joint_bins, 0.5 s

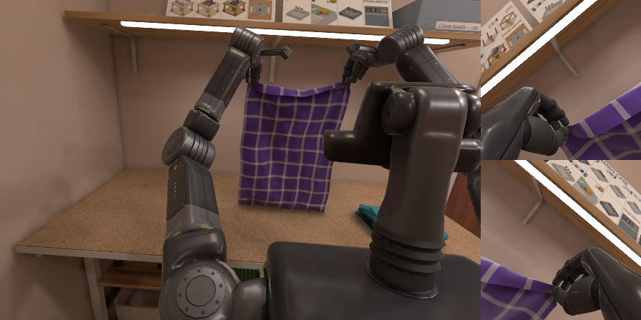R joints 130 19 -62 56 53 -71 30, 684 -137 533, 63 5 -77, 77 7 63, 0, tips 17 43 122, 21 57 125, 4 56 124, -13 53 121, -28 55 109. L joints 119 19 -42 63 39 -78 23, 684 170 513, 64 -5 -77, -77 6 -64, 0, tips 15 -44 121, 21 -58 125, 4 -56 124, -13 -53 122, -28 -55 109. Torso joints 180. Base. Camera -167 180 510, 95 3 -31, 5 -100 6

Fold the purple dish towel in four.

121 155 124 191 137 96 158 0 128 128 128 128 128 128 128 128 128 128 128 128 128 128 128 111 146 131 186 137 89 151 0 128 128 128 128 128 128 128 128 128 128 128 128 128 128 128 128 128 128 128
